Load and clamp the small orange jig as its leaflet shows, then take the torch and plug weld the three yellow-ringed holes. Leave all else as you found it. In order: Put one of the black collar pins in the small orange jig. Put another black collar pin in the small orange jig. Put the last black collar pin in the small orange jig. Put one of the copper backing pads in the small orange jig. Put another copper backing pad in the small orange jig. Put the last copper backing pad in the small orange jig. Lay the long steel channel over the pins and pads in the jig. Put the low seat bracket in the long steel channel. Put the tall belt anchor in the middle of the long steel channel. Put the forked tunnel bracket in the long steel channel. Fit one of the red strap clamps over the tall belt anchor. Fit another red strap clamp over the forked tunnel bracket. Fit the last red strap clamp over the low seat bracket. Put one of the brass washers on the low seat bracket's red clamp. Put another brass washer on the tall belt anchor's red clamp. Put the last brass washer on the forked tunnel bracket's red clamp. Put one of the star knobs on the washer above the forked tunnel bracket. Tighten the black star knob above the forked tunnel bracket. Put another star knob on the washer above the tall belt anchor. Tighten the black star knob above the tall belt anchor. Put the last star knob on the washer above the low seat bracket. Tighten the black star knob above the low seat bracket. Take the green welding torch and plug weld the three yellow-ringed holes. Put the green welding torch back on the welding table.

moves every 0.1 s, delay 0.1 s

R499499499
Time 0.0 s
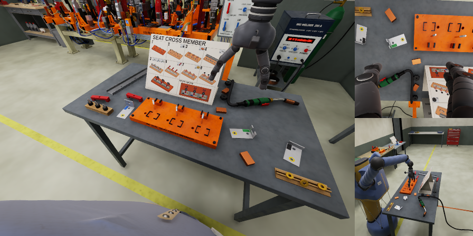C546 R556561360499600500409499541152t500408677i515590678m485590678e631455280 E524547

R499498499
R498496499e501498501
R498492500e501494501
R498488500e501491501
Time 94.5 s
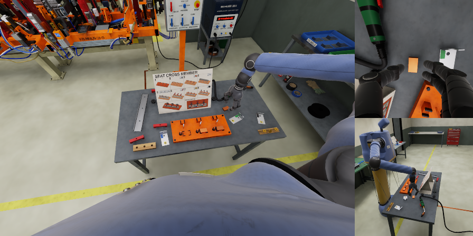C558 R600696402500600500539500408044t500466677i515533678m485532678e666564331 E492558

hold
hold
R499506500
R500514501
R500518500
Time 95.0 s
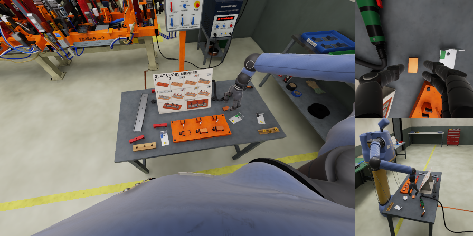C558 R600697403500600500539500408044t500466677i515533678m485532678e666564332 E492558

R499517500
R499514499
R499510498
R499504499
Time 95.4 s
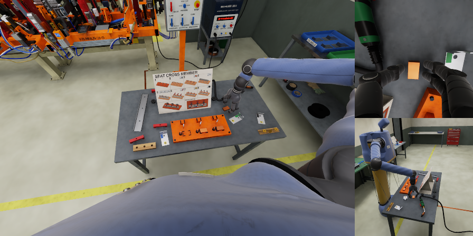C558 R600705403500600499539499408044t500466677i515533678m485532678e664568333 E492558

hold
hold
R499499499
R499496499
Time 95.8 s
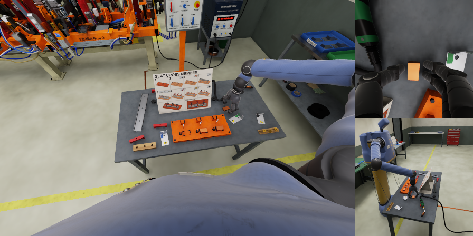C558 R601706403500600499539500408044t500466677i515533678m485533678e664568334 E492558

hold
hold
R499497498
hold
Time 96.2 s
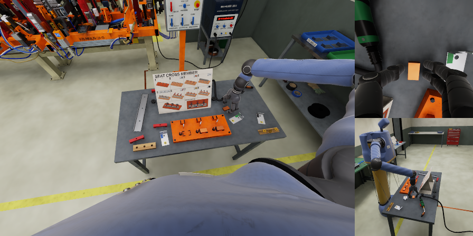C558 R600705403500600500539500408044t500466677i515533678m485533678e664568333 E492558

Rt500504500i500496500m500495500
Rt500505500i500495500m500494500
Rt500505500i500495500
Rt500505500i500495500m500494500
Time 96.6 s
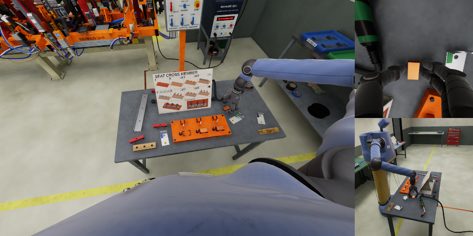C558 R600705403500600500539500408039t500469677i515530678m485530678e665568333 E492558

Rt500505500i500495500m500494500
Rt500505500i500495500m500494500
Rt500505500i500495500m500494500
Rt500499500i500495500m500499499
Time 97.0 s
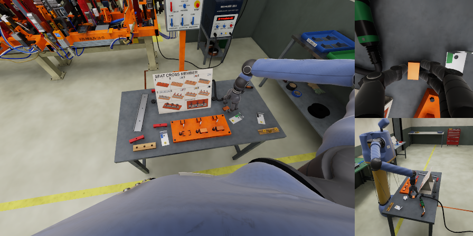C558 R600705403500600500539500408028t500474677i515525678m485524679e665568333 E492558

Rt500503499i500498499m500496499
Rt500509497i500495498m500492497
Rt500515495i500492497m500489497
Rt500516494i500490496m500488496
Ri500489497m500487496
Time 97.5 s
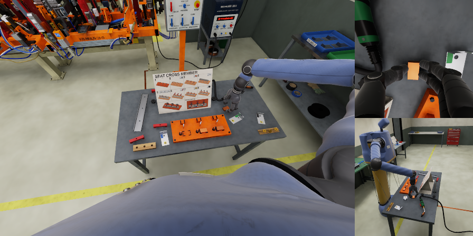C558 R600705403500600500539500408025t500475677i515523678m485522678e665568333 E492558

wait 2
R499487499e501492501
R499474498e504487498
R495461497
R489456492500501500500
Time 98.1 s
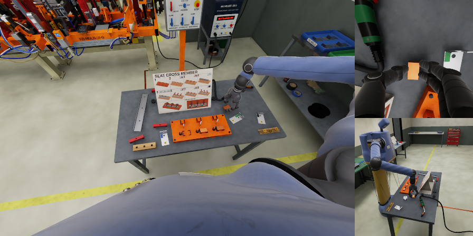C558 R600700403500600500539500408024t500476676i515522678m485522678e666564332 E492558

R475461483500502500500
R462473472499503501500
R451483466499504502500
R446489464499505502500e490503512
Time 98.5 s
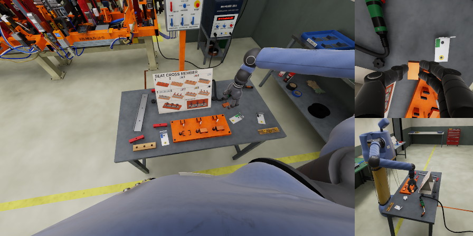C558 R591685396499600501536501407024t500476676i515522678m485522678e667560331 E492558

R445492462499505502500e486503516
R445492462499504502500e485505517
R446493461498504502500e484507518
R445493461498505502500e481507521
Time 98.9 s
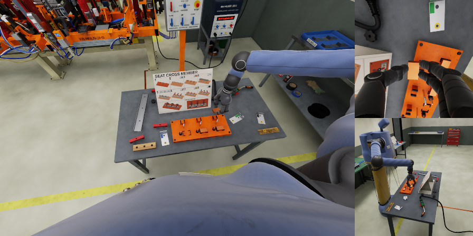C558 R569682381497600500530501404024t500476676i515522678m485522678e663561337 E492558

R446492462499505502500e477507523
R446492462499504502500e476507524
R446492462499504502500e471509526
R445493462498505502500e467506529
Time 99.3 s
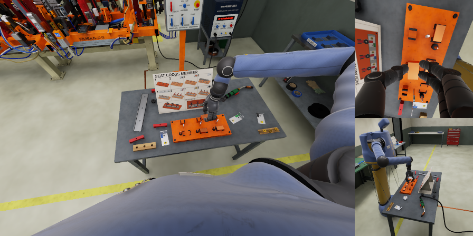C558 R547679366494600500523501403024t500476676i515522678m485522678e652564347 E492558

R447496463498505502500e462497532
R451501466499504502500e460499530
R463513474499503502500e471510519
R476524482e482522508
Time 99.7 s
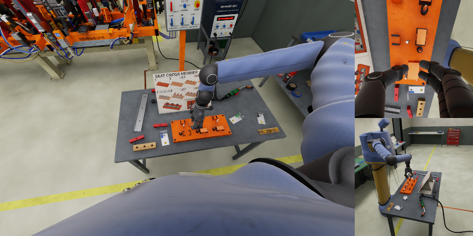C558 R525679351491600499516500401024t500476676i515522678m485522678e634565361 E492558

R489529490e493524500
R496528495e500521496
R499522499e504514495
R499516499
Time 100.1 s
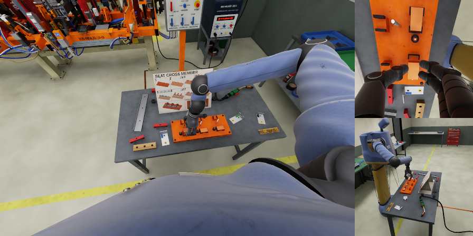C558 R519690346490600498515499401024t500476676i515522678m485522678e628574364 E492558

R499508499
R499502499
hold
hold
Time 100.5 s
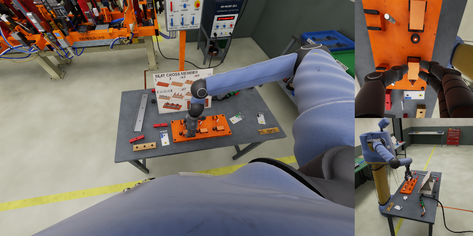C558 R519695346490599498515500401024t500476676i515522678m485522678e627576364 E492558

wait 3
R500499499
hold
hold
R499498499
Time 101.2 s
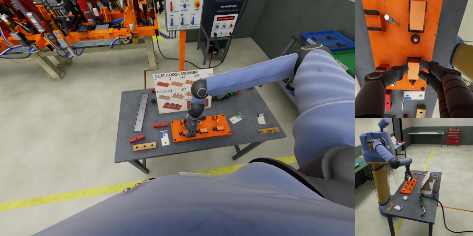C558 R519695346490599498515500401024t500476676i515522678m485522678e628577363 E492558

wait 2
R499500499500500501500
R500502499
R501503499
R500503499
R500502499
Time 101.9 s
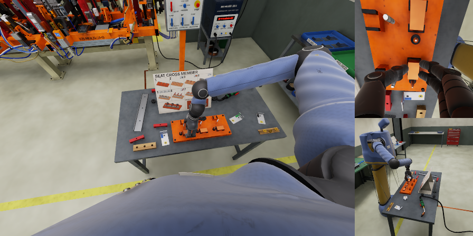C558 R519696346489599498515500401024t500476676i515522678m485522678e629577363 E492558

R501500499
R501499499
R500499499500500498500
R499500499500500495500
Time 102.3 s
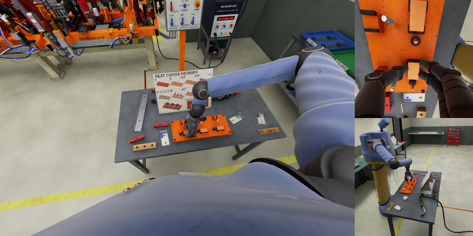C558 R520697346489599498515500401024t500476676i515522678m485522678e630578362 E492558

R498500499501500493500t500514495i500489496
R497500498501500493500e474495515
R498500499502500493500e473491516
R499499499501500495500
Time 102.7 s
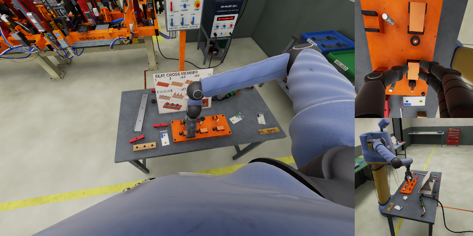C558 R519698346497600499515499401024t500475676i515522678m485522678e621577367 E492558

hold
hold
R500496499
R500493499500500501500
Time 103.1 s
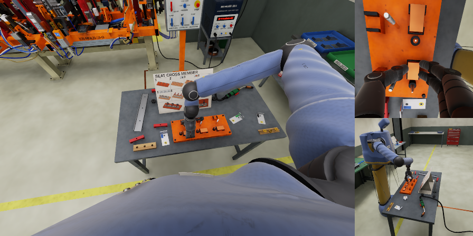C558 R519698346501600499515499401024t500475676i515522678m485522678e616575370 E492558

R500492499500500504500
R500492499499500507500
R499494499499500508500
R499495499499500507500e528500484
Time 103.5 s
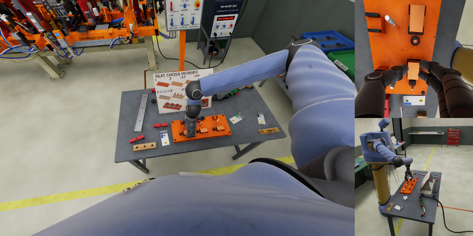C558 R520696346496600499515499401024t500475676i515522678m485522678e622575367 E492558

R499497498499500504500e518499490
Re511499494
R498499499500500501500
hold
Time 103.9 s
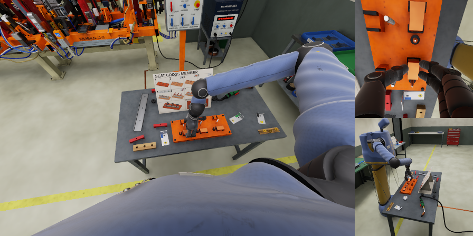C558 R519695346490599498515499401024t500475676i515522678m485522678e627575364 E492558

hold
hold
R499499499
R498501499
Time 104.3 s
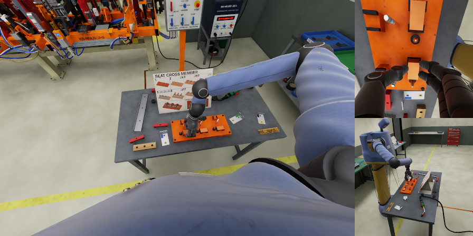C558 R519695346489599498515499401024t500475676i515522678m485522678e628575363 E492558

R498503499
R499503499
R501502499
R502500500
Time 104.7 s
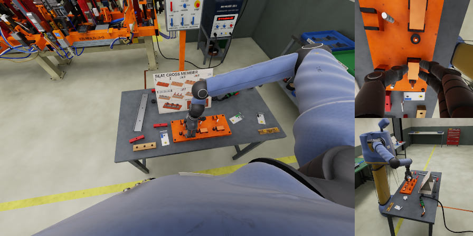C558 R519697346489599498515499401024t500475676i515522678m485522678e628576363 E492558

R502499500500500499500
R500499499500500497500
R498499499500500495500
R497500499501500494500
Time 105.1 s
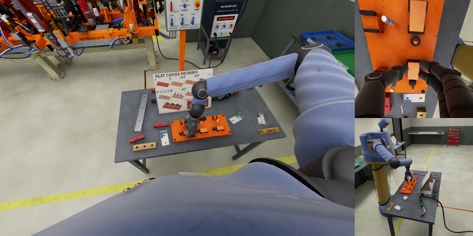C558 R519698346491600497515499401024t500475676i515522678m485522678e627576364 E492558

R497500498501500493500
R497500498501500493500
R498499499501500495500
hold
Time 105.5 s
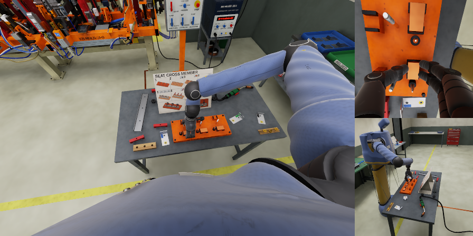C558 R519698346499600498515498401024t500475676i515522678m485522678e617576369 E492558

hold
R500499499t500511497i500491497m500491497
Rt500504499i500497499m500497499
Rt500499500i500501500m500501500
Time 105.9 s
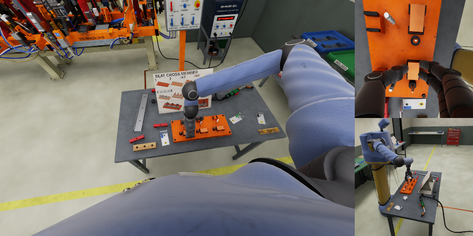C558 R519698346501600499515499401026t500475677i515523678m485523679e616576370 E492558

Rt500498500i500502500m500502500
Rt500497500i500503500m500503500
Rt500496500i500504500m500504500
Rt500495500i500505500m500506500
Rt500497500m500504500
Rt500499500
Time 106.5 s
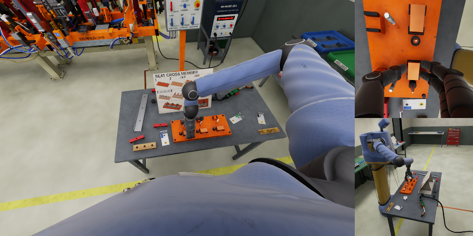C558 R519698346501600499515499401034t500470677i515527678m485527679e615576370 E492558

hold
hold
hold
R499487499t500492500i500508500m500508499e497479505
R499475499t500484500i500516500m500516499e495462509
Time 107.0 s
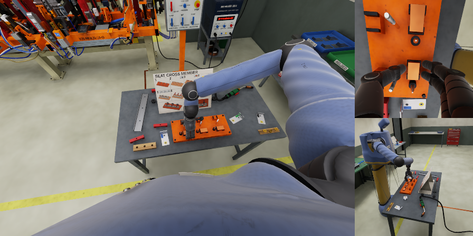C558 R519698346501600499515499401038t500469677i515530678m485530679e615576370 E492558

R495462501500502500500t500478500i500522500m500522500e496459508
R489459503500506500500m500517500e494467506
R474467513500515499500e474463514
R458482522500525499500e459474518
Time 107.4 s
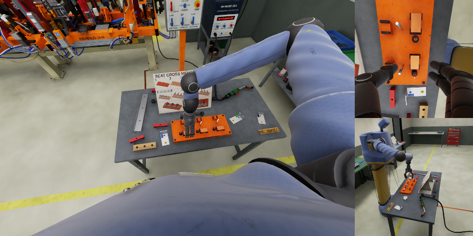C558 R516683348501600500508500400080t500448677i515550678m485551678e612560374 E492558

R446495528500531499500e451493517
R442502530500533500500e455505514
R442505531501534500500
R443505529501534500500
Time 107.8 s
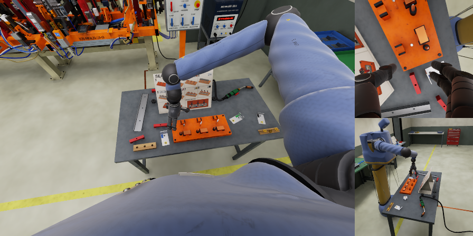C558 R495681360501600499464499407083t500446677i515552678m485552678e592554381 E492558

R443503529501534501500e449499508
R442504529502534501500e447494507
R441503531502534500500e448500505
R442506529501534500500
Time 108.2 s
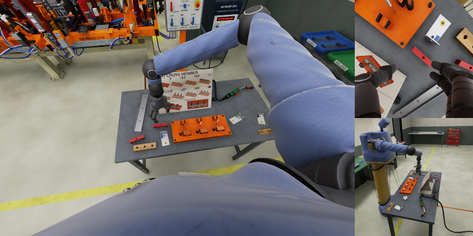C558 R471684373501600499424500436083t500446677i515552678m485552678e570555385 E492558

R442504530502534501500
R443504530502533501500
R445504529502532501500
R448506526502531501500e449506494
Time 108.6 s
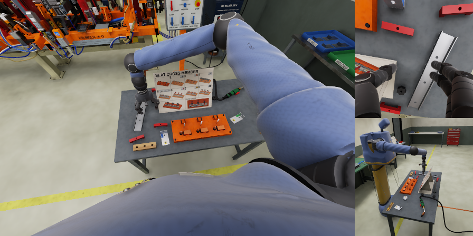C558 R447685385501600499402501479083t500446677i515552678m485552678e549560385 E492558

R457511521502525501500e455499493
R469516516502518501500e467507493
R484519508501510501500e482515495
R495517503
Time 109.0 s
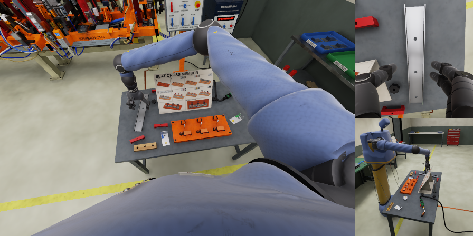C558 R431693394500600499401501513083t500446677i515552678m485552678e531565382 E492558

R500509500
hold
hold
hold
